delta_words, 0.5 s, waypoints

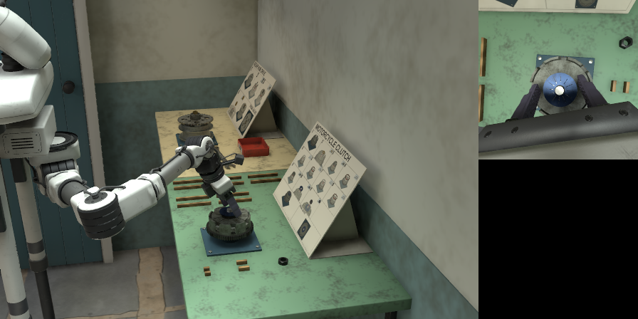R -29 739 1450, 37 91 20, 46 0 -89, 67. Base. Camera 848, 0 38 93, 100 1 0

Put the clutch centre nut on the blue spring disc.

R right 3 up 22 near 4 cw 8 tipleft 1 close 30 B500500500
